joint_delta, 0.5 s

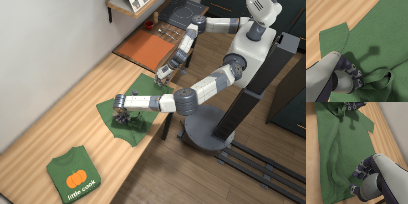R joints 80 -14 -93 84 -125 68 -127, 402 274 860, -5 -7 -100, 62 78 -9, 18, tips 15 31 123, 21 63 125, 4 66 125, -13 67 122, -28 69 109. L joints -57 107 27 67 126 -61 -31, 447 601 837, -47 -4 -88, -86 22 45, 0, tips 13 -39 125, 22 -49 125, 4 -50 126, -12 -47 122, -28 -49 109. Torso joints 632. Base. Camera 71 1080 1917, 24 -51 -83, -85 -52 7

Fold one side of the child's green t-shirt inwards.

R427502494511387523564507t499495501i500503500m500501501r500500500l500500500 L501500500500500499500500t506468485i497519491m501509495l500499500 B500500500
